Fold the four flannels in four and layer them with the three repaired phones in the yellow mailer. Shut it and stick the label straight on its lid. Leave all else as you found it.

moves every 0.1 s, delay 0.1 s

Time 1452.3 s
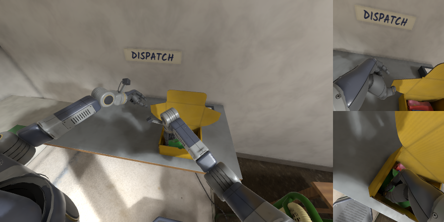C543 R503653344493589455516545588000t515537625i516552626m507545562r490543556l478542551e550613283 L471604381570571513518500402024t515481624i515426625m506457574r491460566l479461560e391576287 E510542

hold
R501501498499500501500
hold
R501500499
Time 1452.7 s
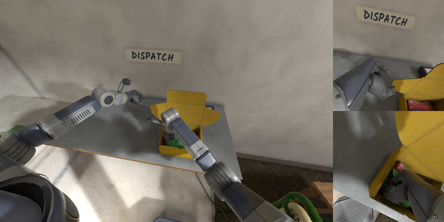C543 R503654344493588453517547587000t515537625i516552626m507545562r490543556l478542551e549613283 L471604381570570513518500402024t515481624i515426625m506457574r491460566l479461560e391576287 E510542

hold
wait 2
Rt501513496i502489496m500500501l500500501
Rt501506497i501497498m500499505r500500503l501498502
Rt500498499i499506500m500497508r500498505l501497505
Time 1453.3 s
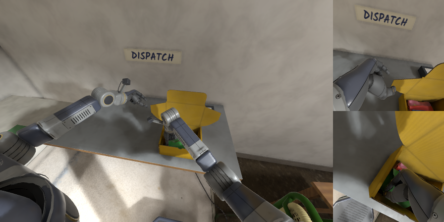C543 R503654344493588453517547587000t515538625i516552626m507545563r490543556l478542551e549612283 L471604381570570513518500402024t515481624i515426625m506457574r491460566l479461560e391576287 E510542

Rt500495499i499508499m500499508r500497508l501498508
Rt500494500i499509500m500500504l500499506
Ri499506500m500500502r500499505
Ri500502500m500500502r500500502l500500501
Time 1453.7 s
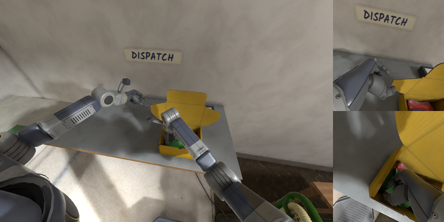C543 R503654344493588453517547587004t515533624i516561625m507544571r490540565l478539559e549612283 L471604381570570513518500402024t515481624i515426625m506457574r491460566l479461560e391576287 E510542

hold
Rm500500502r500500501
R500499500
R499499501
R498499502
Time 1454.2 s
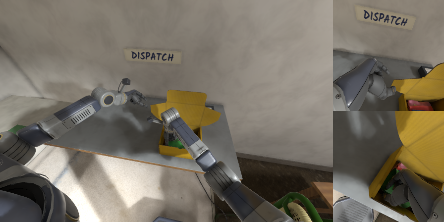C543 R503654344493588453517547587005t515532624i516561625m507543574r490540566l478539559e549612284 L471604381570571513518500402024t515481624i515426625m506457574r491460566l479461560e391576287 E510542

R498499502501501500500t500501500
R497497501502502500500
R497495501503502501500
R498493500504501501500e503499502
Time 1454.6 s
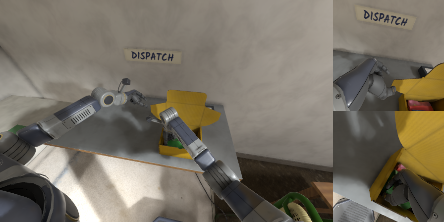C543 R501653346491589456518545587004t515533624i516561625m507543574r490540566l478539559e548612284 L471604381570570513518500402024t515481624i515426625m506457574r491460566l479461560e391576287 E510542

R500492500504501500500
R501491500503500500500
R500491499503499499500
R501491499503498499500
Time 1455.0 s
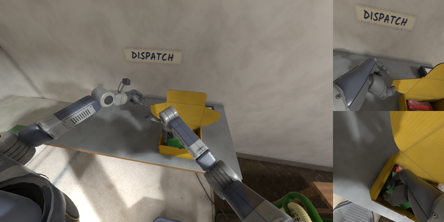C543 R501649346492591460519540589004t515533624i516561625m507543574r490540566l478539559e550612284 L471604381570571513518500402024t515481624i515426625m506457574r491460566l479461560e391576287 E510542

R501490499504498499500
R501490499504499499500
R501490499503499500500
R501490500503499500500
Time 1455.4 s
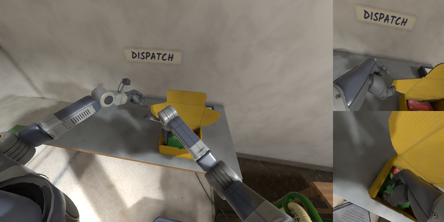C543 R501646346493593465517536592004t515533624i516561625m507543574r490540566l478539559e550612284 L471604381570570513518500402024t515481624i515426625m506457574r491460566l479461560e391576287 E510542

R502491500503498499500
R502491500504498499500
R503490500504498500500
R503490499503497500500
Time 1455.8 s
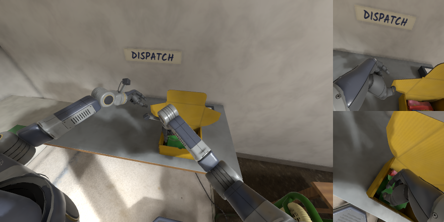C543 R501641347495595470515530594004t515533624i516561625m507543574r490540566l478539559e551612284 L471604381570570513518500402024t515481624i515426625m506457574r491460566l479461560e391576287 E510542

R504491499503497500500
R504491500503497500500
R505492500503498499500
R505491500503498499500
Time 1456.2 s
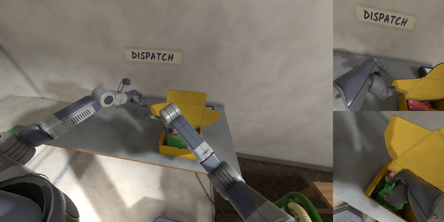C543 R503638348497596474511526596004t515533624i516561625m507543574r490540566l478539559e553612284 L471604381570570513518500402024t515481624i515426625m506457574r491460566l479461560e391576287 E510542

R504492499503498500500
R504493499503498500500
R504495500502498500500
R503495500502499500500
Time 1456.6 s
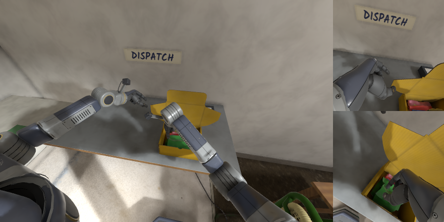C543 R504635348498598478508522597004t515533624i516561625m507543574r490540566l478539559e554613284 L471604381570570513518500402024t515481624i515426625m506457574r491460566l479461560e391576287 E510542

hold
R502499499
R501499499500499500500
hold
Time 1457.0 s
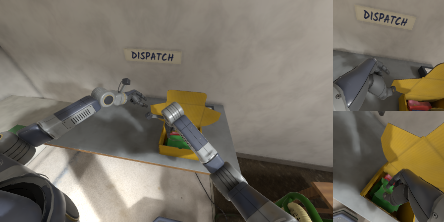C543 R505634349498598479507521598004t515533624i516561625m507543574r490540566l478539559e555613283 L471604381570570513518500402024t515481624i515426625m506457574r491460566l479461560e391576287 E510542

hold
R505497498501501501500t500490500i499509500
R509493497501502502500t500486500i499513500
R514490496502502503500
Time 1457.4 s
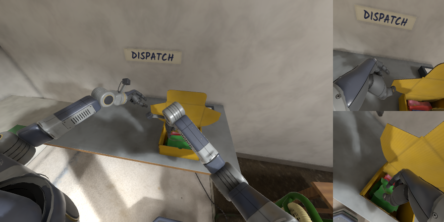C543 R506634348497598480508520598010t515529625i515565625m507543574r490540566l478539559e555613283 L471604381570570513518500402024t515481624i515426625m506457574r491460566l479461560e391575287 E510542

R517488496503503504500
R521486496503503505500
R524484496503504505500
R527484496503504505500
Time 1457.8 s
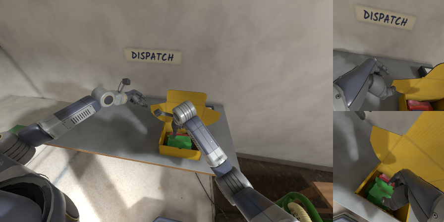C543 R513628347490598484511517598024t515519624i515574625m507543574r490540566l478539559e559616281 L471604381570570513518500402024t515481624i515426625m506457574r491460566l479461560e391576287 E510542

R528483496503504506500
R528483496504504506500
R529484496504504506500e515504493
R529485496504505507500
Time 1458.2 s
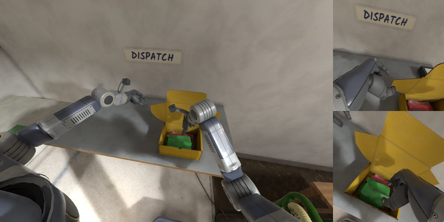C543 R525621346481598491516512598024t515519624i515574625m507543574r490540566l478539559e565618277 L471604381570570513518500402024t515481624i515426625m506457574r491460566l479461560e391576287 E510542

R530486497504505507500
R531486497504505506500
R532484497504505506500
R532485497504504507500
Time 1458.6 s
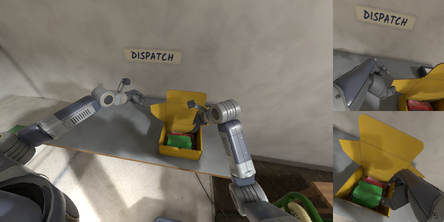C543 R538614346470595499523508597024t515519624i515574625m507543574r490540566l478539559e570620273 L471604381570570513518500402024t515481624i515426625m506457574r491460566l479461560e391575287 E510542

R532485498504505507500
R533486498504505507500
R532487499504505507500
R531489500504505507500
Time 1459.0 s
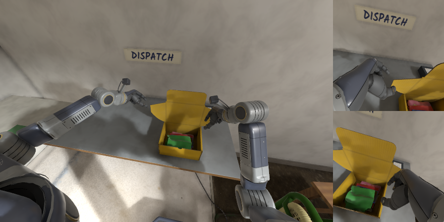C543 R553607346459591508530505595024t515519624i515574625m507543574r490540566l478539559e575621270 L471604381570571513518500402024t515481624i515426625m506457574r491460566l479461560e391576287 E510542

R531491501504505507500
R529494503504505507500
R527496504505505507500
R526498506505505507500
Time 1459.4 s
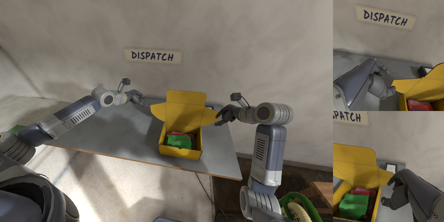C543 R565604348450585517536502593024t515519624i515574625m507543574r490540566l478539559e577622267 L471604381570571513518500402024t515481624i515426625m506457574r491460566l479461560e391576287 E510542

R525500510505506508500
R523501514505506508500
R522501516505506508500
R519500516505505507500
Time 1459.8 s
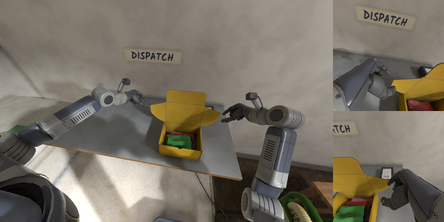C543 R574604354443578526543501590024t515519624i515574625m507543574r490540566l478539559e578623266 L471604381570571513518500402024t515481624i515426625m506457574r491460566l479461560e391576287 E510542

R515500515504504506500
R511500512503504504500
R507500508502503503500
R503500503
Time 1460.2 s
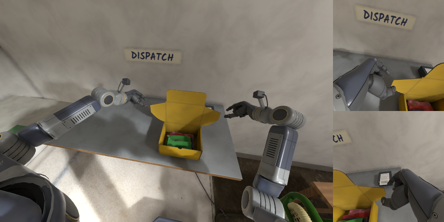C543 R580604361439572534548500587024t515519624i515574625m507543574r490540566l478539559e578622267 L471604381570571513518500402024t515481624i515426625m506457574r491460566l479461560e391575287 E510542

R501499500
hold
hold
R499502502t500505500i500497500 L502501501t500496500i500503500
R499504506t500506500i500496500 L504504504i500504500
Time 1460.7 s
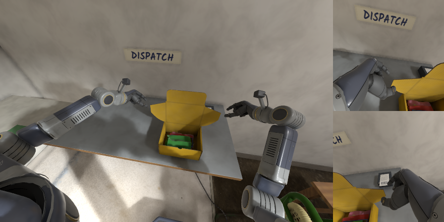C543 R581604361439571534549500587024t515519624i515574625m507543574r490540566l478539559e578622267 L471604381570571513518500402024t515481624i515426625m506457574r491460566l479461560e391575287 E510542

R497506509i500496500 L506507506t500496500
R496508510t500505500i500496500 L508508506t500497500i500504500
R495509508i500496500 L508509504t500497500i500504500
R495508505i500498500 L508509501t500497500
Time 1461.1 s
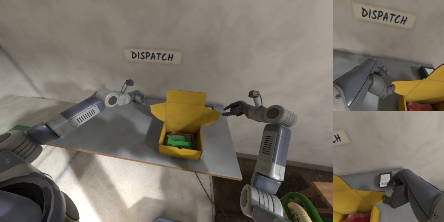C543 R579607366438571534549500587015t515526624i515569625m507543574r490540566l478539559e578622268 L473608384570571513518500402017t515476624i515430625m506457574r491460566l479461560e393577289 E510542

R493509503t500506499i501493499m500500498r500500498l501500499 L509509499t499500500i500501500e505502506
R492509502t500501500i500499500m499500500r500500499l501500500 L509509499t500496499i500504499m500500499r500500499l500500499
R491510502t500505499i500495499m500500499 L509509499t500501500i499500500m500499500r499500500l501500500
R491510502t499497501i499502501m500500502r500500501l500500501 L510509498t500496499i500504499m500500499r500500499l500500499
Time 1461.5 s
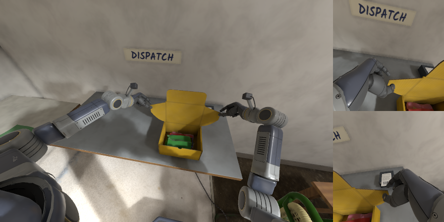C543 R576611368439571534549500587009t515530624i516565625m506543573r490540565l479539559e576623267 L477612385570571513518499402013t515473624i515434625m507457574r491460565l479461559e395578292 E510542

R492508501t500497500 L509507498t500492498i501508498m500500497r500500497l500500498
R494506500 L507505498t500500501i500500501m500500501r500500501l500500501
R497503499 L504503498t500500501i500500501m500500501r500500501l500500501
Lt500505502i499495502
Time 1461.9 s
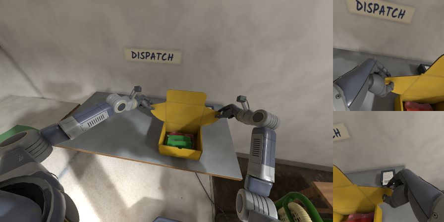C543 R572615369439571534549500587013t515527624i515567626m507543574r490540566l479539559e574624266 L480615384570571513518500402010t515471624i515436625m507457574r490460565l479461559e397581293 E510542

Lt500502500
Lt500501500
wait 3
L500499499
hold
hold
Rt500505501i501493500 Lt500495500i501507500
hold
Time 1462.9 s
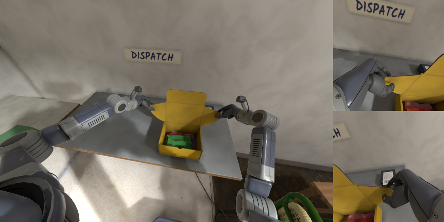C543 R572615369439571534549500587012t515528624i515566626m507543574r490540566l479539559e574624266 L480615384570571513518500402011t515472624i515435626m507457574r490460566l479461559e397581293 E510542

Rt500505500i501493500 Li501507499
Rt500506500i501493500 Lt500496500i501507499
Rt500506500i501494500 Lt500497500i500506500
Rt500505500i501493500 Lt500496500i500504500
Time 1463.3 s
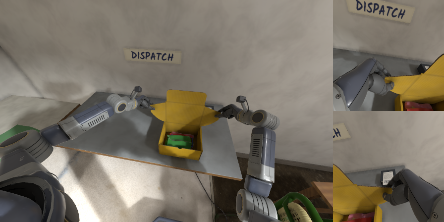C543 R572615369439571534549500587002t515534625i516558626m507543574r490540566l479539559e574624266 L480615384570571513518500402002t515467624i516443625m507457574r490460566l479461559e397581293 E510542

Rt500506499i501494499 Lt500496500i500505500
Rt500506499i500496499 Lt500496500
Rt500502499 Lt500496500
Rt500505498i500493498m500500499r500500499l500500499 L500499499t500498499i501503499
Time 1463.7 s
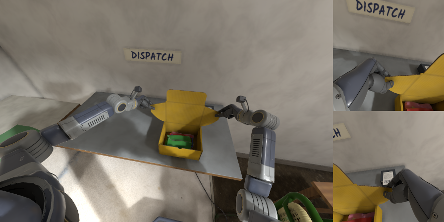C543 R572615369439571534549500587000t515538625i516553626m507543575r490540566l479539559e574624266 L480615384570571513518500402000t515463625i516447626m507457574r490460566l479461559e397581293 E510542

Rt501507497i502491497m500500497r500500497l501500497 Lt500494498i501507497m500500498r500499498l500500498
Li501508497m500500497r500500497l501500497
Rt501508497i501492497m500500497r500500497 Lt500492498m500500497
Rm500500497r500500497l500500498 Lm500500497r500500497l501499497
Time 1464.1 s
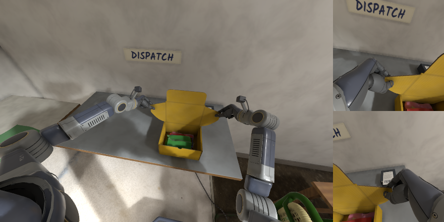C543 R572615369439571534549500587000t515538624i517551626m507543572r490540563l479539557e574624266 L480615384570571513518500402000t515463624i517449625m507457572r490460563l479461557e397581293 E510542

Rt501508498m500500497l500500498 Lt501493498m500500497r500500497
Lm500500497l500500498
Ri501493498m500500497r500500497l501501498 Lm500500497r500500497l500500498
hold
Lm500500497r499499498l500499498
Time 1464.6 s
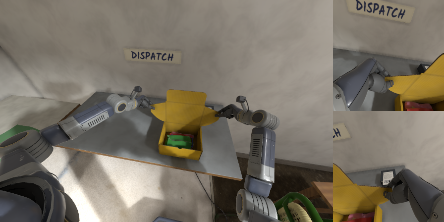C543 R572615369439571534549500587000t515538624i517552626m507543568r490540561l479539555e574624266 L480615384570571513518500402000t515462624i517448625m507457568r491460560l479460554e397581293 E510542

Rm500501498r500501499l500501499
hold
L500499498m500499499r500498499
R499499498501501501500m500501499r500501499l500500499 L500499498501499500500
R499499497501502501500 L500499497501498500500
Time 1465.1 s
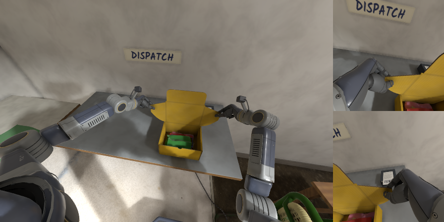C543 R572615368438571534549500587000t515537625i517551626m507544565r490541558l479541553e573624265 L480615384570571513518500402000t515462624i517448625m507456565r490458558l479459552e397581293 E510542

R499499496501503500500 L500499496500497499500
R499500496501503500500r499501499 L500499495500497499500
R499499495501504501500 L500499495500496499500
R499499495500504501500 L500499495500496499500e500503498
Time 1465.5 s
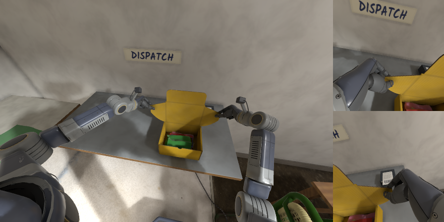C543 R572615368439570537552500585000t515537625i517551626m507545565r490541558l478541552e572626264 L480615383570570516522500402000t515462624i517448625m507456564r490458557l479459552e396583292 E510542

R499499495501505501500 L500499494501496499500e500504498
R499500494501505501500 L500499493501495499500
R499499493501505501500 L500499493500494499500
R498499493501506501500 L500499493500494499500
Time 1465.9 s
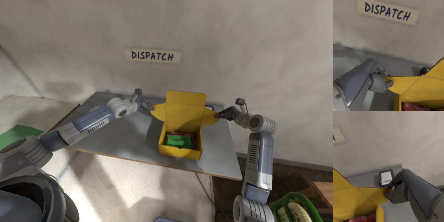C543 R572615366441569543559500581000t515537624i517551626m507545565r490542557l478541552e570628261 L480615381569569522530500405000t515462624i517448625m507456564r490458557l479459552e396587289 E510542

R498499493501507501500 L501499493501494498500
R498500493501506502500 L501499493501494498500
R498499493502505502500 L501499492501495498500
R498499493502505501500 L501499492501495498500t503494498
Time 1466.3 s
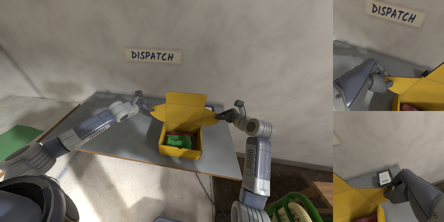C543 R571615363444567549566500575000t514537624i517551626m507545565r490542557l478541552e567630257 L480615379569567529538500408000t514462624i516448626m507456564r490458557l479459552e397593286 E510542

R497499493502505501500 L502499492501496498500
R496500493502504502500 L502500492501496498500
R496500494502504502500 L503500492501496498500e504509497
R495500494501504501500 L504499492501496498500
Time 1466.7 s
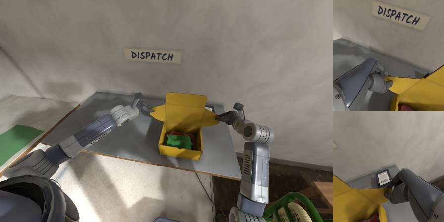C543 R570615361446564554570500571000t514538624i517552626m507545565r490542557l478541552e566631254 L480615377569564534544500410000t514462624i516448626m507456564r490458557l479459552e398597284 E510542

R495499494501504501500t504508498 L504499492501496498500
R494500494502504502500 L505500491501496498500
R494500494502504502500 L505500491501496498500
R493500494502504501500 L506499491501497498500
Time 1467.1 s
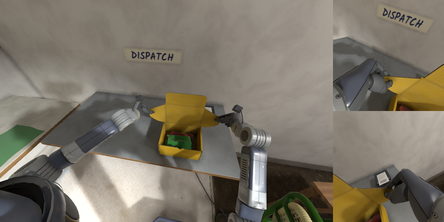C543 R569615359448562559575500566000t514538624i516552626m507545565r490542557l478541552e564633250 L480615375568562539550500414000t514461623i516447626m507456564r490458557l479459552e400601282 E510542

R494499495502504501500 L506499492501497498500
R494500495502503502500 L506500492501497498500t504496499
R494500495502503502500 L506500492502497498500
R494500495502503501500 L506499492502497498500
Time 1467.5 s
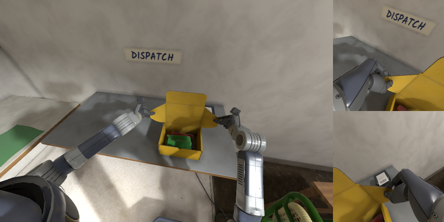C543 R567615357451559564579500561000t514539624i516552626m507545565r490542557l478541552e562634247 L481615372567560544556500417000t514461623i516447626m507456564r490458557l479459552e403606280 E510542

R494500494502503501500 L506499492501497498500
R494500494502503501500 L506500493501497499500
R494500495502503501500 L506499493501497499500
R494500496502503502500 L506499492501498498500
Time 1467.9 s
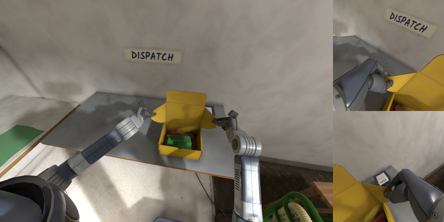C543 R565615356453557568582499557000t515539624i516552626m507545565r490542557l478541552e560635243 L483615370566557550560500420000t515461624i516447626m507456564r490458557l479459552e406611278 E510542

R493500496502503502500 L507499492502498498500e506506497
R493500495502503501500 L506500493502497498500e507506498
R494500495501503501500 L507500493501497498500
R494500496501503501500 L507500493501498498500
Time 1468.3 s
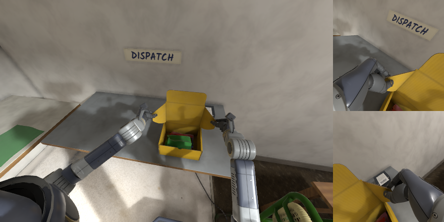C543 R563615354456554572585500552000t516538624i516552626m507545565r490542557l478541552e559636239 L484616368565553555565500424000t516461624i516447626m507456564r490458557l479459552e409615276 E510542

R494500497502503501500 L507499494502498499500
R494500496502503501500 L506499494502497499500
R494500496502503501500 L507499494502497499500
R494500496502503501500 L507500494502498498500
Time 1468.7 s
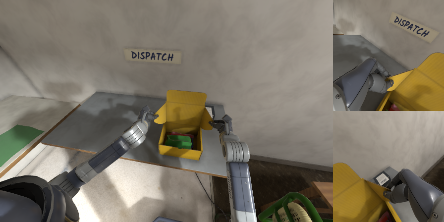C543 R561615353458551575587500548000t516538625i516552626m507545565r490542557l478541552e558636237 L486616366563551558568500426000t516461624i516447626m507456564r490458557l479459552e412617275 E510542

R494499497502503501500 L507500493501498498500
R494499497502503501500 L507499494501498499500
R494500497503503501500 L507499495502498499500
R494500497503503501500 L507500495502497498500
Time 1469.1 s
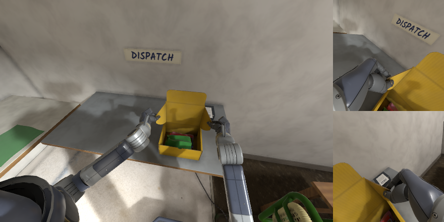C543 R558615353462548579590500544000t516538625i516552626m507545565r490542557l478541552e557636235 L489616365562548562571500430000t517462624i516447626m507456564r490458557l479459552e416621274 E510542

R494500497502502501500 L507500495502497498500
R494499498502502501500 L506499495502498499500
R494500498502502501500 L506499496501498499500e505501503
R494500498501502501500 L507499497501498499500t500495498e505501504
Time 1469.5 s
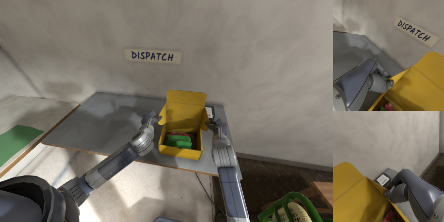C543 R556616352464545582592500540000t517538625i516552626m507545565r490542557l478541552e557636234 L491616364560545566574500433000t517462624i516447626m507456564r490458557l479459552e419623273 E510542

R494500499501501501500t499508497 L506499497501499499500e505502502
R494500499502501501500 L506500497501499499500e505503501
R493500499 L506500497502499499500e505502501
R493500499501501500500 L506499497502499499500
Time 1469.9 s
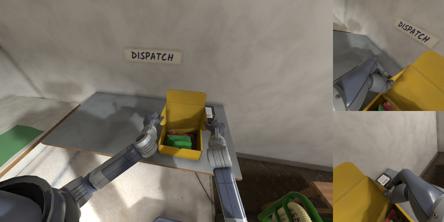C543 R554615352466543584593500538000t517538625i516553626m507545565r490542557l478541552e557636233 L493616363559544568576500434000t517463624i516447626m507456564r490458557l479459552e421624274 E510542

R494500500501501500500 L506499497501499499500
R494500500501501501500 L506500497501499499500
R494500499502501501500 L506500497501499499500t499494498i502509497
R494500500 L505500498501499499500
